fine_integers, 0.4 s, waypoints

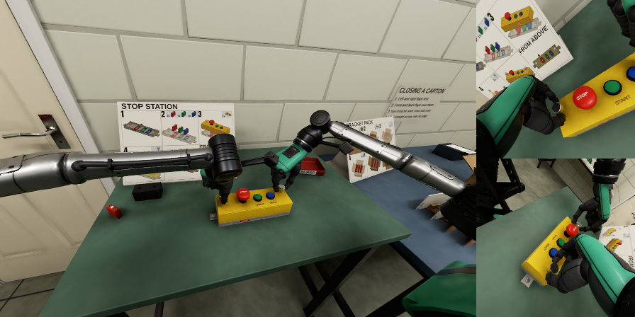R 450 -315 960, 0 -1 -100, -7 100 -1, 12, tips 16 27 124, 15 65 125, 7 45 63, -10 43 56, -22 42 51. L 475 -127 957, -1 1 -100, -99 11 1, 12, tips 16 -29 124, 16 -66 125, 7 -45 63, -10 -42 56, -22 -42 51. Base. Camera 153 -34 1297, 78 -33 -53, -36 -93 5
44982,-31499,95998,-1155,31391,-92,1233,1595,2747,12403,1542,6474,12495,651,4486,6272,-1035,4305,5571,-2192,4182,5068,47489,-12686,95693,20964,-23370,-234,1182,1604,-2867,12382,1581,-6590,12521,676,-4507,6297,-1006,-4189,5595,-2188,-4173,5130,0,0,0

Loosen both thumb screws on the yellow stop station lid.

45047,-31560,96004,11991,29001,15,1568,1618,2554,12358,1541,6739,12494,650,4337,6878,-984,4045,5928,-2142,4033,5369,47411,-12695,95813,9379,-29913,-55,1419,1614,-2735,12379,1578,-6674,12510,675,-4515,6299,-1044,-4271,5575,-2147,-4170,5133,8,-13,-1
